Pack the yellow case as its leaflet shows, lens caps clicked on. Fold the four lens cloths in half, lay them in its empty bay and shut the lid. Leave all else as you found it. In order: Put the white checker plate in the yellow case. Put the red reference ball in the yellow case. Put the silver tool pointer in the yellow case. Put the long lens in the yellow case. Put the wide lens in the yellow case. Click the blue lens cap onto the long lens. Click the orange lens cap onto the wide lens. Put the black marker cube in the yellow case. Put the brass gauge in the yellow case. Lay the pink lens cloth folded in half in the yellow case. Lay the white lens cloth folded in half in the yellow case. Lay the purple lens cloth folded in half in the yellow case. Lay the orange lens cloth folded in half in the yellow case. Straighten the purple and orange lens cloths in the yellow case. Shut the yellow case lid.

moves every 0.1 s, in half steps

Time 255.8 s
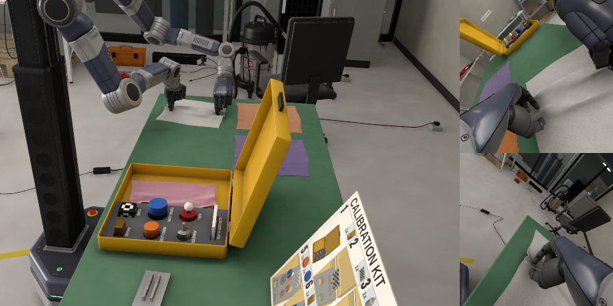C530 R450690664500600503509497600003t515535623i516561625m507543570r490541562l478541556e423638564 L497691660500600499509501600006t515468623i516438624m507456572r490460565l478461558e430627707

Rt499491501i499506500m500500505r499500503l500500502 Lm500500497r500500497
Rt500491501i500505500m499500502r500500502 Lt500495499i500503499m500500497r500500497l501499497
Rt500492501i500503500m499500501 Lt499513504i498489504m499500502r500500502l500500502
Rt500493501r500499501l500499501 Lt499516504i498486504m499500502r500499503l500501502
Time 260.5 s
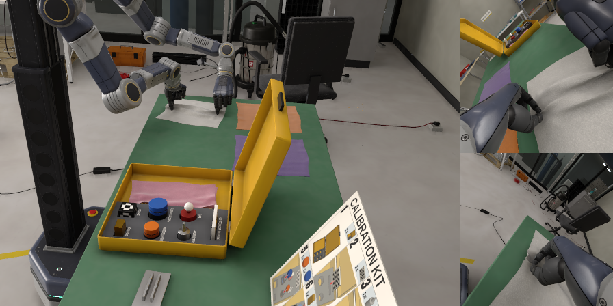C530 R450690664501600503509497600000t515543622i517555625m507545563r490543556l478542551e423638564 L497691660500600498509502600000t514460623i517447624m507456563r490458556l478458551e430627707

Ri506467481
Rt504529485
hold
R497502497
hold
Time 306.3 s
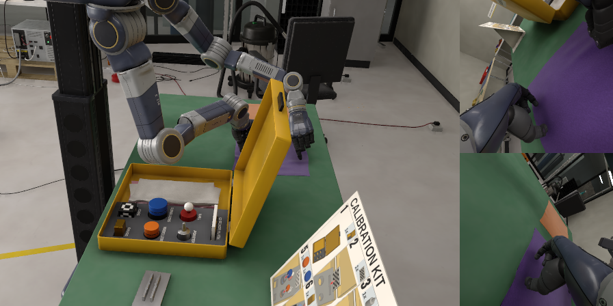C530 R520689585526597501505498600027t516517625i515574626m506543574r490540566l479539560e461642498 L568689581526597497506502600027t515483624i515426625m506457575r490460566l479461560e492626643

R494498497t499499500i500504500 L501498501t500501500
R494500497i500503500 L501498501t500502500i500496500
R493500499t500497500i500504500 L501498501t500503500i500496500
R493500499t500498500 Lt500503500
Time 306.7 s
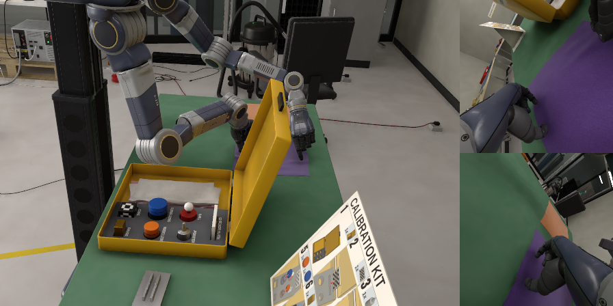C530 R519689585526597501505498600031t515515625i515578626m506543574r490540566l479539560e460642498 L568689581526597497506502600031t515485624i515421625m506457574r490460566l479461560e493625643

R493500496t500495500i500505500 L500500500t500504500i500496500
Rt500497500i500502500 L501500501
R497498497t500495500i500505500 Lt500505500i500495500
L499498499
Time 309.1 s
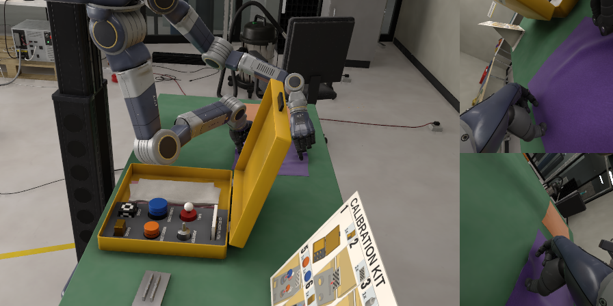C530 R518690585526597501505498600032t515515624i515581625m506543574r490540566l479539560e459643498 L569690582526597497506502600023t515480624i516428625m506457572r490460564l479461557e493625642

Lt500510500
Lt500508500i500497500
hold
Rt500503500i500497500 Lt500502500i500501500
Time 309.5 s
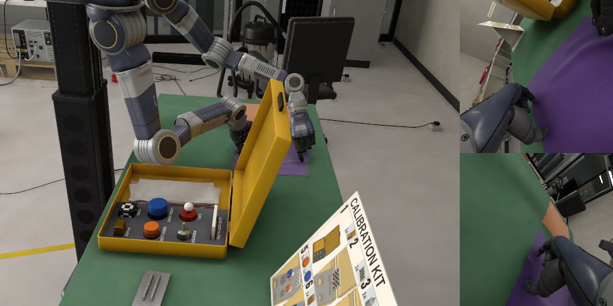C530 R518690585526597501505498600037t515510624i515581625m506543574r490540566l479539560e459643498 L569690581526597497506502600036t515489624i515419625m506457574r490460566l479461560e493625642

Rt501509500i501493500m500500498r500500498l500500498 Lt501501500
Rt501514499i501488499m500500497r500500497l501500497 Lt501496500i501503500
Rt502520497i502483497m500500497 Lt501487499i501511499m500500498r500500498l500500498
Rt500498500i499505500m500500502r500500502l500500502 Lt502479498i502518498m500500497r500500497l501500497
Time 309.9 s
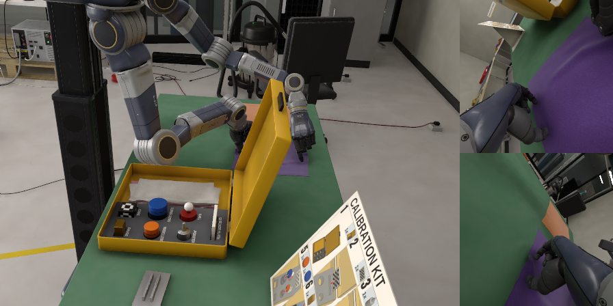C530 R518690585526597500505498600017t516524623i516568624m506543572r491540564l479539557e459643498 L569690581526597497506502600032t515487624i515423625m506457574r490460566l478461559e493625642

Rt500490501m500500502r500500502l500500502 Lt501479497i501517497m500500497
Rt499489502m500500502 Lt500507501i499491501m500500502r500500501l500500502
Rt500493501 Lt499516502m500500502l500500502
Rt500495500 Lt499516502m500500502
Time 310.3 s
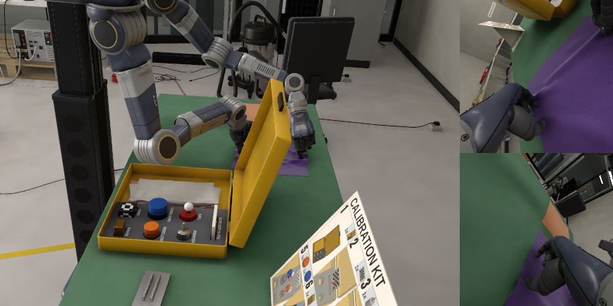C530 R518690585526597501505498600029t515517624i515579625m506543574r491540566l479539559e459643498 L569690581526597497506502600018t515476623i516429625m507457573r491460565l479461558e493625642

Lt500510501m500500501l500500501
Rt500496500 Lt501507500
Lt501505500
hold
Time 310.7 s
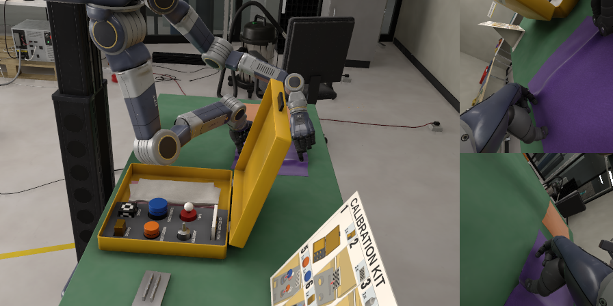C530 R518690585526597501505498600033t514513624i515579625m506543574r491540566l479539559e459643498 L569690581526597497506502600034t515488624i515422625m507457574r490460566l479461560e493625642

Rt501498500 Lt501502500
Rt500503500i500497500 Lt501497500i500502500
Rt501507500i501494500 Lt501489499i501510499m500500499l500500499
R499500499t502516498i502485498m500500497r499500497l500500498 Lt502477496i502521496m500500497r500500497l501500497
Rt502527494i503476494 L499500499t503465491i504531490
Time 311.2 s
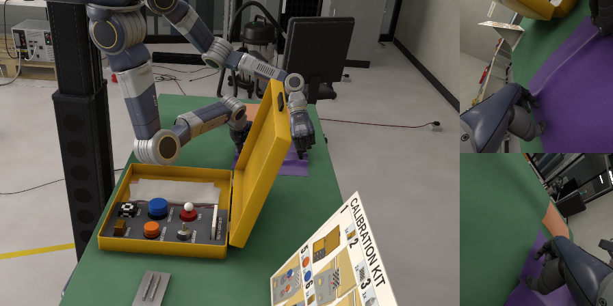C530 R518690585526597500505498600017t516523624i516567624m506543572r490540564l479539558e459643498 L569690582526597497506501600010t516472622i517438623m507457572r491460564l479461558e493625642

Rt502526494i502477494m500500497r500500497l501500497 Lt502475493i503523493m500500497r500500497l501499497
Rt499492502i498511503m500500502r500500502l500500502 Lt499514504i498483505m500500502r500500502l500500502
Rr500500502l500500502 Lt498521506l500500502
Rr500500502
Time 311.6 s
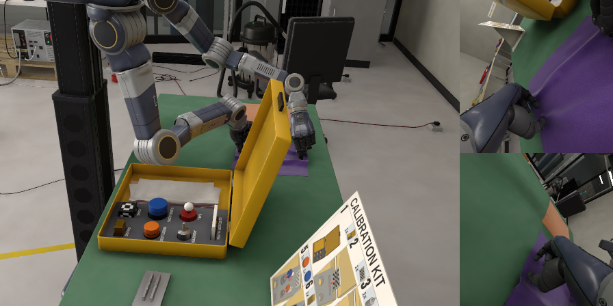C530 R518690585526597501505498600017t515525624i515571625m506543573r490540565l479539559e459643498 L569690581526597497506502600017t515475624i516430625m507457573r491460565l479461559e493625642

Rt500492501i500505500m500500502r500500501l500500501 Lm500500501r499500501l500500501
Rt500495501r500500501 Lt500505500
Rt500496500 Lt501505500
Rt500496500
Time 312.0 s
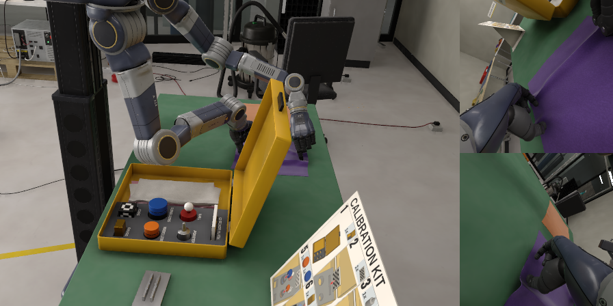C530 R518690585526597501505498600022t515522624i515573625m506543575r490540566l478539559e459643498 L569690581526597497506502600022t514478624i515427626m507457574r490460566l479461559e493625642

Rt501499500i500501500 Lt501503500i500501499
Rt501506500i500496500m500500499 Li500501500
Rt501513498i501490498m500500497r500500498l501500498 Lt501501501i500502500
Rt502519496i502483496r500500497 Lt501495500i500505500m500500499l500500499
Rt500496501i499503501m500500501r500500501l500500501 Lt501491499i501509498m500500497r500500497l500500497
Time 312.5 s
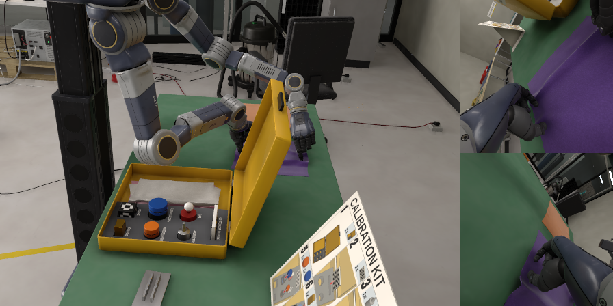C530 R518690585526597500505498600011t515529623i516566624m506543573r490540565l479539558e459643498 L569690581526597497506502600022t515479624i516428626m507457574r490460566l479461559e493625642

Rr500500502 Lt501490498i501509498l501500497
Rt499488502 Lt500501500i499496500m500500502r500500501l500500501
Rt500493501 Lt500506501m500500502l500500502
Rt500495500 Lt500508501i499493501m500500502
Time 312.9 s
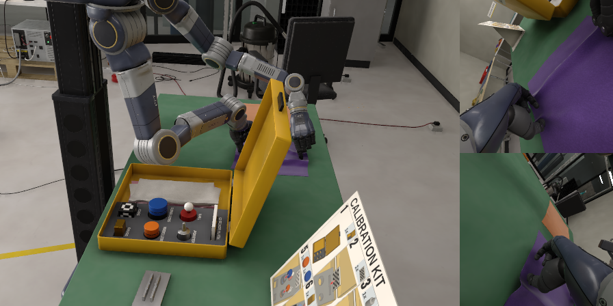C530 R518690585526597501505498600018t515524624i515572626m506543574r490540566l478539560e459643498 L569690582526597497506502600013t515473623i516433624m507457573r490460564l479461558e493625642

Rt500495500 Lt500507501l501500501
Rt500497500i500498499 Lt500502501
Ri500498500 Lt501495500i501504500
Rt501500501i500499500 Lt501489498i501509498m500500498r500499498l500500498
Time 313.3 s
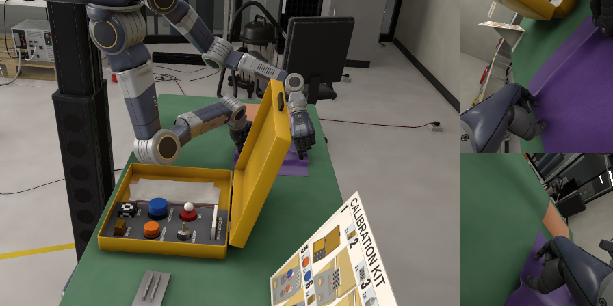C530 R518690585526597501505498600021t514521624i515570625m506543574r490540566l478539560e459643498 L569690581526597497506502600019t515477624i515429625m507457574r490460566l479461559e493625642

Lt501485497i501513497m500500497r500500497
Rt501503500i500498500 Lm500500497r500500497l501500497
Rt501505499i501494499l501500499 Lt500507502i499494502m499500502r500500502l500500502
Rt501511498i501489498m500500497r500500498l501500497 Lt500508503i499492503
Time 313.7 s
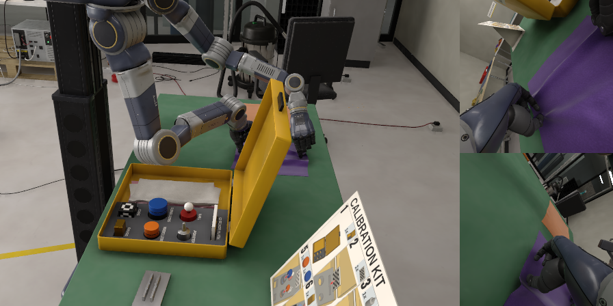C530 R518690585526597500505498600019t515522625i515569626m506543574r490540566l478539560e459643498 L569691581526597497506502600000t516464622i516441623m507457571r490460563l479461557e493625642

Rt502518496i502483496r500500497 Lt500508502i499494502m500500502r500500502l500500502
Rt502519495i502483495m500500497r500500497l501500497 Lt500506501m500499501r500500501
Rt499494502i498508502m500500502r500500502l500500502 Lt500506501
Rt499489504i498513504r500500502l500500502 Lt500504501i500501500
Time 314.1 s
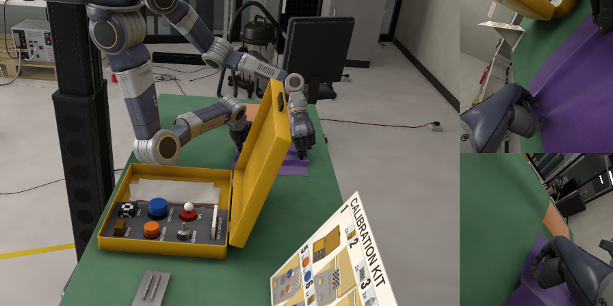C530 R518690585526597501505498600000t516538622i517554622m507543571r490540564l479539557e459643498 L569690581526597497506502600012t515471624i515433625m506456574r490460566l479461559e493625642

Rt499490503r500500502
R499500499l500500501
Rt500496500
hold
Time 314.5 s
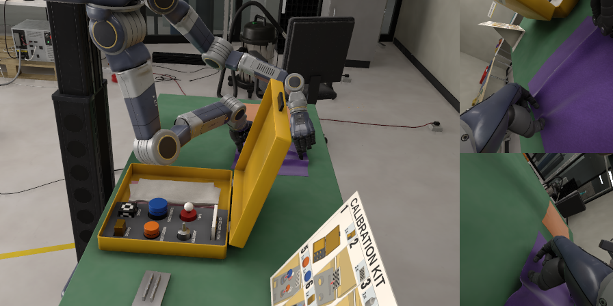C530 R518690585526597501505498600009t515530624i515565626m507543574r490540566l479539559e459643498 L569690581526597497506502600012t515472624i515434625m506456574r490460566l479461559e493625642

Rt500496501
Rt500496501
Rt500495501i500501500 Lt500504500
R499500499492500500500 L499500501492500500500
R499498501484500502500t500495501 L499498501483500500500t500505500
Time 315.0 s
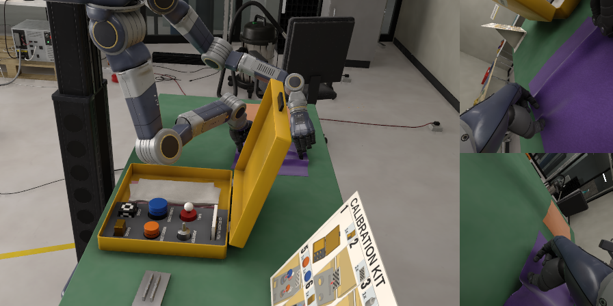C530 R518690585526597497505502600014t515526625i515566626m507543574r490540566l479539560e460642498 L569690581526596493506506600013t515473624i515434625m506456574r490460566l479461559e493626642

R500496503482500502500 L499498504480500501500
R500496503480500501500t500500499i500502500 L499498504480500501500t501504501i500499500
R499496501482500499500 L499498501480500501500
R499496501482500499500i499503500 L499498501480500501500t500505501i499498500
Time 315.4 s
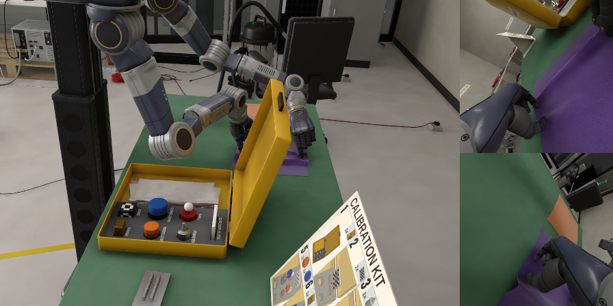C530 R518689585525595483505517599015t515525624i515568626m507543574r490540566l479539560e468640500 L569689582525594479506521598015t515474624i516433625m506456574r490460566l479461559e491628641

R499496501482500502500 L497498500482500502500t500505501
R499496501482500502500t500498501i500503500 L497498500483500500500t500506500i499497500
R497496500484500502500 L499498499483500500500t501506500i500498500
R499498499487500499500t500497500i500504499 L499498499486500500500t500507500i500497500
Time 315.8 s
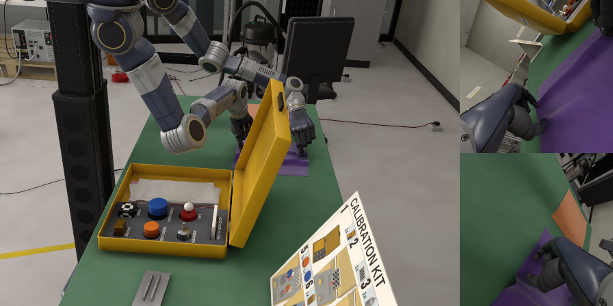C530 R518688585524592471505529596019t515523625i515571625m507543574r490540566l479539560e475636504 L569688582524591467505533594019t515477624i515430625m506456574r490460566l479461559e490629640

R499498499489500500500 L497498497489500500500
R499496499489500500500t500498500i499504500 L497500497489500500500t500507501i500497500
R497496497i500503500 L497500497490502499500
R498498496500500500500t500498500 L498500496494502500500t501507501i500497500
